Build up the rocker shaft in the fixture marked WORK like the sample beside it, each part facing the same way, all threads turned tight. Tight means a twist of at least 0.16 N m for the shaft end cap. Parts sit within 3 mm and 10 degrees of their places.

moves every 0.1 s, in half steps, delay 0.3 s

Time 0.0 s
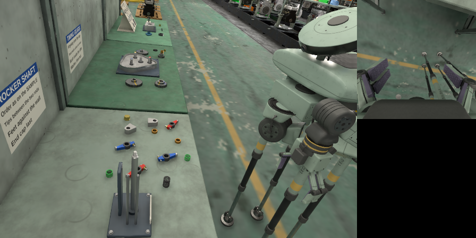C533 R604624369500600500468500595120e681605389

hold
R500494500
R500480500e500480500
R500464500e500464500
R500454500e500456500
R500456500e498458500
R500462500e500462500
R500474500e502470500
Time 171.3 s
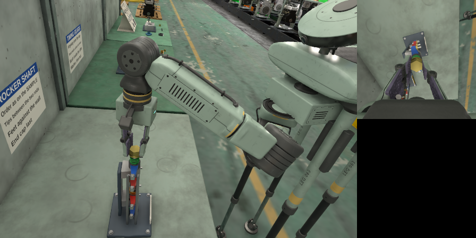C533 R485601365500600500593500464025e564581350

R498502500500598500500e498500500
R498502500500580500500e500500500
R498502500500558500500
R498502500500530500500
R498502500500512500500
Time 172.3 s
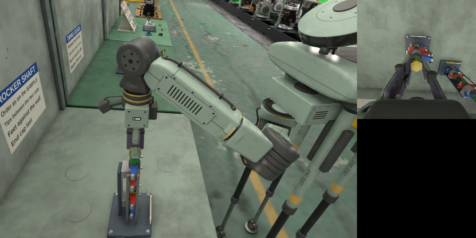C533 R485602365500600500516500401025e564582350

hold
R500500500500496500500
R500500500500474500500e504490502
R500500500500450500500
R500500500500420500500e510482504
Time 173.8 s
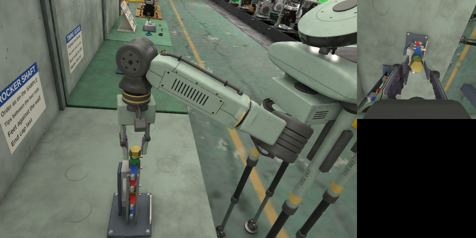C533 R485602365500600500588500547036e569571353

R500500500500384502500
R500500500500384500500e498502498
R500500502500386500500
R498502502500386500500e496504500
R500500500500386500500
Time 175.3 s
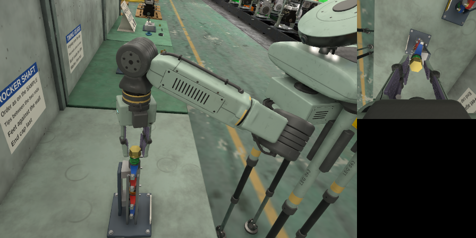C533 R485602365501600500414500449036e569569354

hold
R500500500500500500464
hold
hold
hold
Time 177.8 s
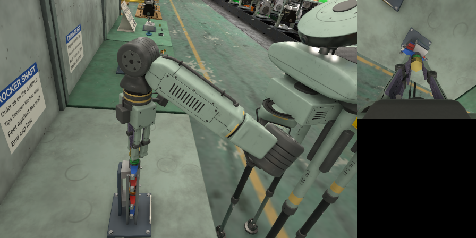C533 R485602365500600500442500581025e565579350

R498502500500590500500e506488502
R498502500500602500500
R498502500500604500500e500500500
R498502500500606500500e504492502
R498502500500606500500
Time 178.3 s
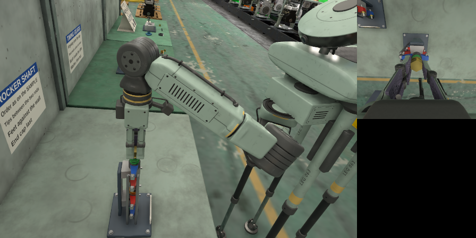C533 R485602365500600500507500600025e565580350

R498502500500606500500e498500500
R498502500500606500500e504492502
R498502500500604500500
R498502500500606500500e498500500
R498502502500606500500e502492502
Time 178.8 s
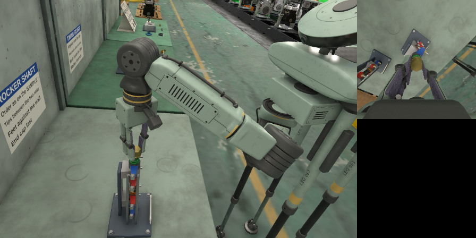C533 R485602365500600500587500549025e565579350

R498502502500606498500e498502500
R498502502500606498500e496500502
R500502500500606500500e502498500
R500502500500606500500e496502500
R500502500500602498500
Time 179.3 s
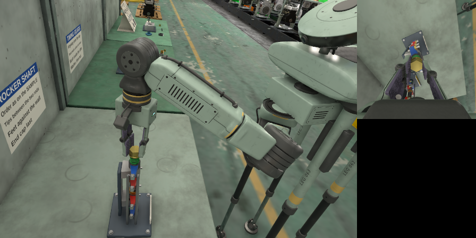C533 R485602365500600500588500452025e565579350

R500502500500582498500e492512498
R500502500500560500500
R500502500500532500500e500500500
hold
hold
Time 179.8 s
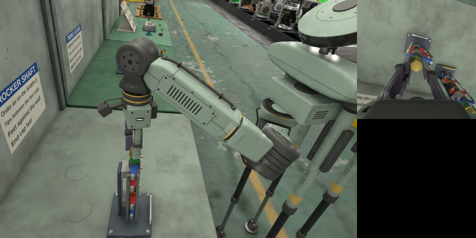C533 R485602365500600500524500403025e564582349

hold
R500502500500500500510
hold
hold
hold
hold
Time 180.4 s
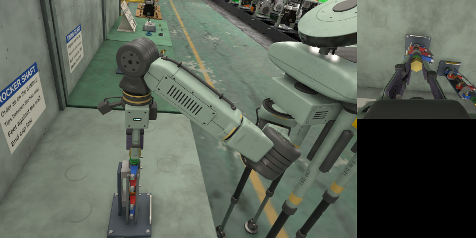C533 R485602365500600500519500402027e564581350

hold
R500498500500486500500
R500500500500462500500
R500500500500434500500e506486504
R500500500500408500500
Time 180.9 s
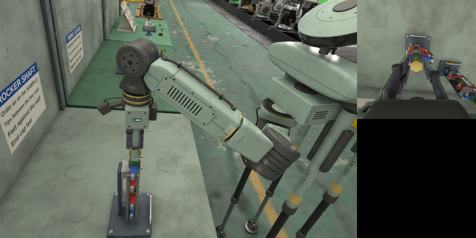C533 R485602365500600500523500403036e564581350

R500500500500390500500e512476506
R500500500500386500500
R502498500500384500500e512474506
R500500500500386500500
R500500500500386500500e512474510
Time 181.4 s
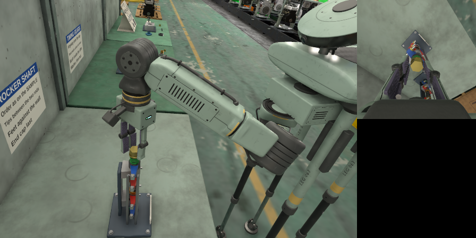C533 R485602365500600500589500455036e567577351

R500500500500386500500
R500498500498384502500
R500500500500384500500e504492504
R500502500500388500500e498508496
R500500500500386500500
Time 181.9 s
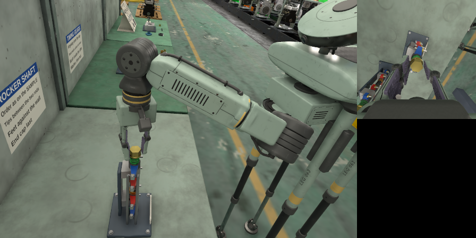C533 R485602365500600499581500559036e569570353

R500500500500384500500e500498500
R500500500500386500500
R498500500500386500500e500502500
R500500500498384500500e498506498
R500500500498384500500e498506498
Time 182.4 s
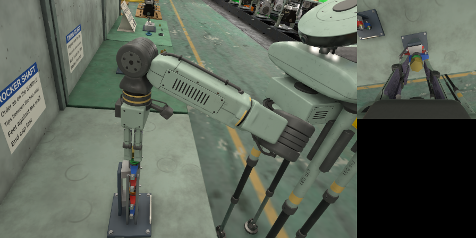C533 R485602365500600500486500599036e569570353

R500500500500388502500
R500500500500388502500e504496502
R500500500500386500500e498504500
R500500500500386500500
R500500500500384500500e498502498
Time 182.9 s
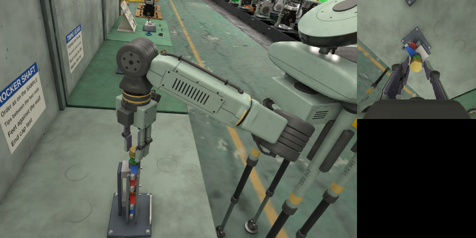C533 R485602365500600499405500533036e570570353

R500500500500400500500
R500500500500422500500
R500500498500450500500
R500498500500478502500
R500500500
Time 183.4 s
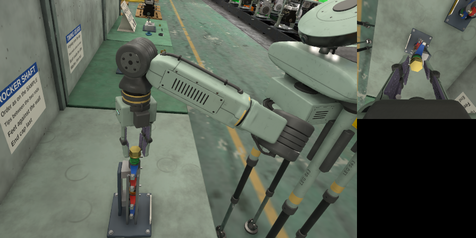C533 R485602365501600500419500441036e569570354

hold
hold
R500500500500500498464
hold
hold
hold
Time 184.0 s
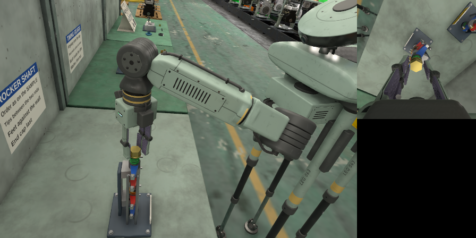C533 R485602365500600500425500434036e570569354

hold
hold
hold
hold
R500502500500512500500
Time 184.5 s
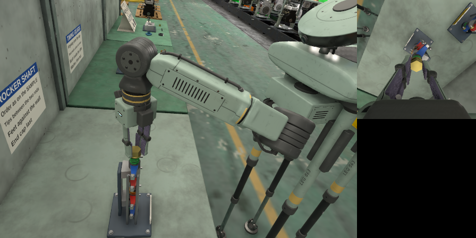C533 R485602365501600500425500434026e569569354

R500502500500534500500
R500502500500560500500e496512494
R500502500500588500500
R500502500500602500500e492524490
R500502500500606500500
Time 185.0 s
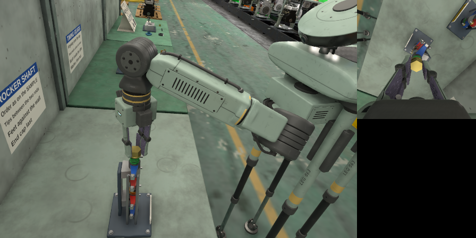C533 R485602365501600500415500448025e569571353

R500502500500608500500e490524492
R498502500500608500500
R498502500500606500500e490520494
R498502500500606498500
R498502500500592498500
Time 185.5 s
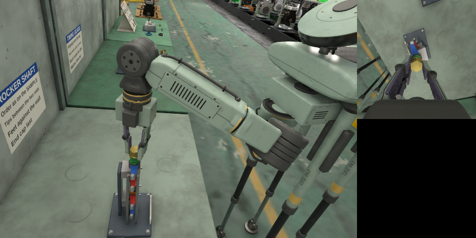C533 R485602365500600499408500540025e566577351

R498502500500562500500e494510498
R498502500500540500500e502496500
R498502500500536500500e506486502
R498502500500534500500e508488502
R498502500500534500500
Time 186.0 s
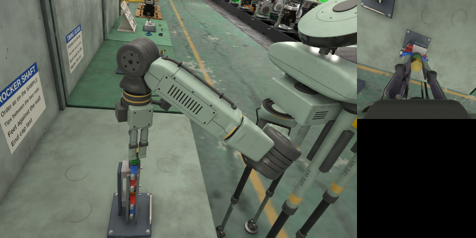C533 R485602365500600499464501593025e565580350

R498502500500552500500
R498502500500580500500e494510498
R498502500500600500500e504494502
R498502500500604500500e500494502
R498502500500608498500e496506500
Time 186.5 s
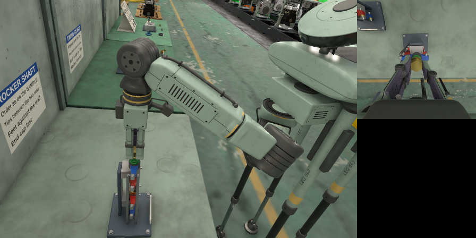C533 R485602365500600499507501600025e565580350

R498502500500606498500e500496502
R498502500500590500500
R498502500500560500500e500504498
R498502500500542500500
R498502500500536500500
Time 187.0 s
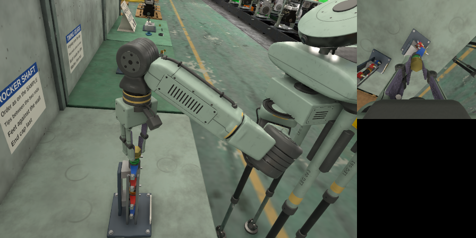C533 R485602365500600499587500550025e565580350

R498502500500534500500
R498502500500536500500e504500500
R498502500500552500500e508484504
R498502500500578500500e504494502
R500502500500582500500
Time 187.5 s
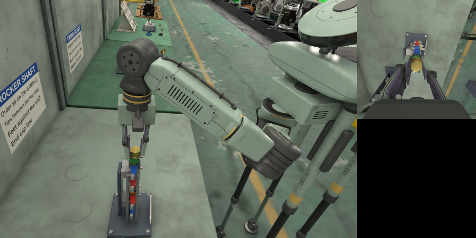C533 R485602365500600499599500512025e565581350

R498502500500560500500
R498502500500542498500e498496502
R498502500500536498500e508482504
R500502500500536500500
R500502500500534500500e504498500
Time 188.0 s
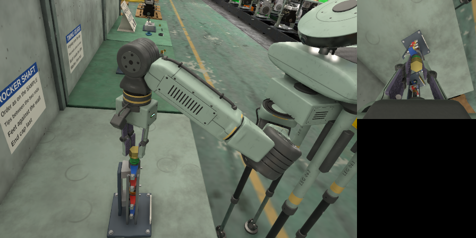C533 R485602365500600500589500453025e565581350

R498502500500550498500
R498502500500580500500e492514498
R500502500500588500500
R500502500500572500500e496508498
R500502500500544500500
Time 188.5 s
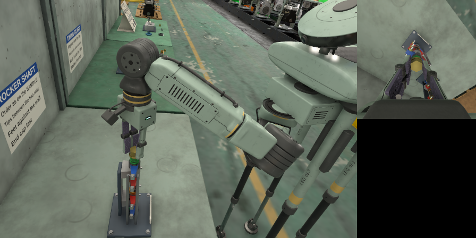C533 R485602365500600500561500421025e565581350

R500502500500520500500
hold
hold
R500502500500498498510
hold
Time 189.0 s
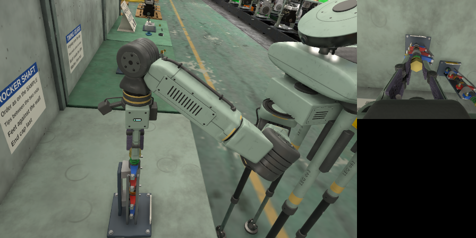C533 R485602365500600500518500402025e564582349

R498502500500500500500
hold
R500500500500496500500
R500498500500476500500e504490502
R500500500500450500500
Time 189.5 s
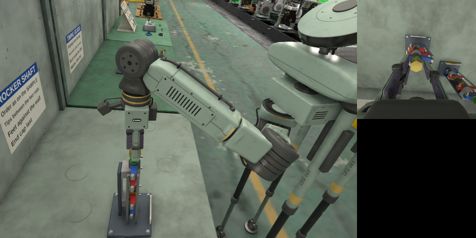C533 R485603365500600500519500402036e564582350

R502500500500420500500e510484502
R502500500500398500500
R500498500500388502500e512480504
R500500500500384502500e514474506
R500500500500388500500
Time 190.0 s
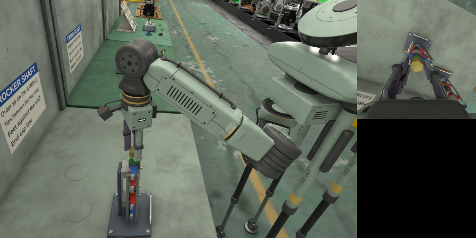C533 R485603365501600500561500421036e565579350

R500500500500388500500e510474510
R500500500500386500500
R502498500500384500500
R500500500500386500500
R500500500500386500500
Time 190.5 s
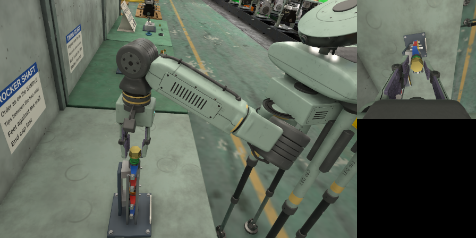C533 R485603365500600500598500518036e569572352

R500500500500384500500e498502498
R500500500500388500500
R498502500498386500500e498506498
R500500500498384500500
R500500500500386502500e498504498
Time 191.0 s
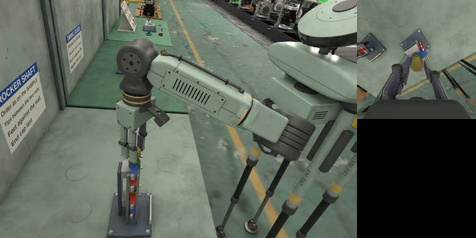C533 R485602365500600500530500595036e569570353

R500500500500384502500
R500500500500384500500e498502500
R500498500500384500500
R500500500500384500500e498504498
R500500500500386500500
